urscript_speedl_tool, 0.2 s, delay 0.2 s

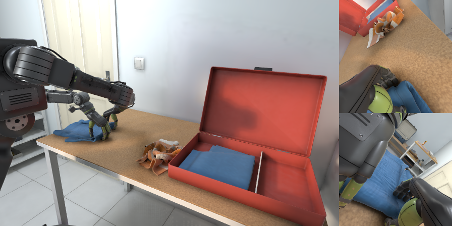R -348 481 1110, -10 99 3, -96 -10 26, 53, tips 15 12 124, 21 81 126, 4 80 124, -13 82 122, -27 84 109. L -367 484 967, -8 100 2, -98 -9 20, 54, tips 14 -12 125, 21 -80 125, 4 -81 125, -13 -82 122, -28 -84 109. Base. Camera 501, 1 33 95, 100 -4 0

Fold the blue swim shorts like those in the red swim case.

speedl(in_tool([0.000, 0.010, 0.001, 0.00, 0.00, 0.00]), a=5) # right
rq_move(159) # right
set_thumb([0.003, 0.055, -0.007]) # right
set_index([0.001, -0.027, -0.002]) # right
set_middle([0.000, -0.011, -0.003]) # right
set_ring([0.000, -0.008, 0.000]) # right
set_little([0.000, -0.011, 0.000]) # right
speedl(in_tool([0.000, 0.012, 0.001, 0.02, 0.01, 0.00]), a=5) # left
rq_move(195) # left
set_thumb([0.003, -0.073, -0.018]) # left
set_index([0.000, 0.039, -0.007]) # left
set_middle([0.000, 0.026, -0.005]) # left
set_ring([0.000, 0.006, 0.000]) # left
set_little([0.000, 0.000, 0.000]) # left
set_base([0.000, 0.000, 0.00])
